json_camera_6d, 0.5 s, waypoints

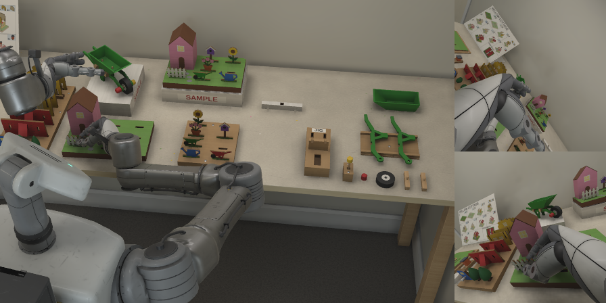R -410 -36 1937, -80 27 54, 21 -71 67, 4, tips 16 36 134, 17 64 135, 7 48 71, -11 45 64. L -334 -211 1653, 84 -20 51, 55 32 -77, 104, tips 9 10 133, 25 -112 135, 6 -113 135, -11 -113 131. Base. Camera 1358, -1 -72 -69
{"right": {"position": [-0.410, -0.036, 1.937], "rotation": [-0.561, -0.653, -0.509, 0.213, -0.708, 0.674], "gripper": 0.004, "thumb": [0.016, 0.036, 0.134], "index": [0.017, 0.064, 0.135], "middle": [0.007, 0.048, 0.071], "ring": [-0.011, 0.045, 0.064]}, "left": {"position": [-0.334, -0.211, 1.653], "rotation": [0.005, -0.926, -0.378, 0.549, 0.319, -0.773], "gripper": 0.104, "thumb": [0.009, 0.010, 0.133], "index": [0.025, -0.112, 0.135], "middle": [0.006, -0.113, 0.135], "ring": [-0.011, -0.113, 0.131]}, "base": [0.000, 0.000, 0.000]}

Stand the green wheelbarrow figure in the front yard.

{"right": {"position": [-0.395, -0.052, 1.923], "rotation": [-0.572, -0.646, -0.505, 0.205, -0.709, 0.675], "gripper": 0.004, "thumb": [0.016, 0.035, 0.134], "index": [0.017, 0.066, 0.135], "middle": [0.007, 0.047, 0.080], "ring": [-0.011, 0.044, 0.071]}, "left": {"position": [-0.334, -0.211, 1.653], "rotation": [0.006, -0.925, -0.379, 0.548, 0.320, -0.773], "gripper": 0.104, "thumb": [0.009, 0.010, 0.133], "index": [0.025, -0.112, 0.135], "middle": [0.006, -0.113, 0.135], "ring": [-0.011, -0.113, 0.131]}, "base": [0.000, 0.000, 0.000]}
